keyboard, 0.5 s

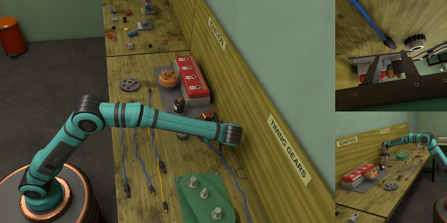R 196 998 869, -38 67 64, -86 0 -51, 40. Camera 1884, 2 71 71, 100 -3 0

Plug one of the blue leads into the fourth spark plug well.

> a5 f30 w11
